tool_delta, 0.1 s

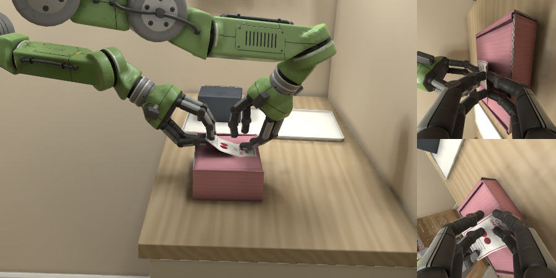R 86 389 1125, -43 82 37, 62 57 -54, 14, tips 18 -11 146, 18 19 150, -18 20 149, -18 -11 146. L 10 384 1102, 85 52 -11, -51 86 7, 0, tips 19 6 144, 18 -6 145, -18 -3 145, -18 9 142. Base. Camera 481, 1 34 94, 100 -3 0

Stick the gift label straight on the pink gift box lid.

R476502501501499500504t500500500i500503500m500493498r500500500 L501500499500500500501t500491495i500510496m500506497r500492497 B500500500
